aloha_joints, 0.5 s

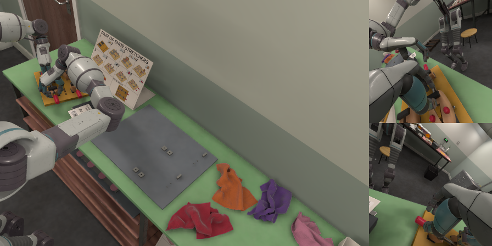R joints 92 8 -78 76 103 -82 -83, 630 217 98, 7 8 -99, -83 56 -1, 29, tips 23 30 153, 33 80 154, 10 80 154. L joints 111 48 -109 67 -48 84 66, 733 361 88, 0 0 -100, 57 82 0, 29, tips 20 -32 153, 33 -81 154, 10 -81 154. Torso joints 482. Base. Camera -210 -835 1303, 64 22 -74, 45 -88 13
[1.938, 0.833, -1.896, 1.169, -0.829, 1.470, 1.152, 0.25, 0.020, -0.032, 0.153, 0.033, -0.081, 0.154, 0.010, -0.081, 0.154, 1.612, 0.131, -1.364, 1.330, 1.800, -1.427, -1.456, 0.25, 0.023, 0.030, 0.153, 0.033, 0.080, 0.154, 0.010, 0.080, 0.154, 0.482, 0.000, 0.000, 0.000]

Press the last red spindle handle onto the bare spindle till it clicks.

[2.019, 0.871, -1.881, 1.232, -0.826, 1.526, 1.216, 0.36, 0.021, -0.024, 0.153, 0.033, -0.091, 0.154, 0.009, -0.091, 0.154, 1.676, 0.145, -1.333, 1.465, 1.839, -1.443, -1.310, 0.52, 0.021, 0.013, 0.153, 0.034, 0.099, 0.154, 0.009, 0.099, 0.154, 0.482, 0.000, 0.000, 0.000]
